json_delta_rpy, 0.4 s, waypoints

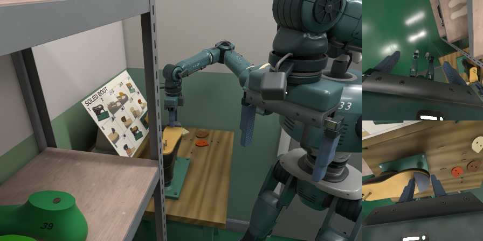R 234 -508 214, 0 -1 -100, -80 -60 0, 42. L 531 115 498, 0 0 -100, 0 -100 0, 110. Base. Camera 867 277 730, -58 -67 -45, -75 66 -1

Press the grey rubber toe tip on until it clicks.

{"right": {"position": {"x": -2.7, "y": 6.0, "z": 9.8}, "rotation": {"roll": 0.0, "pitch": -0.1, "yaw": 0.0}, "grip": 0.08}, "left": {"position": {"x": -0.2, "y": 0.2, "z": 0.2}}, "base": {"forward": 0.1, "left": 0.0, "turn_left": 0.0}}
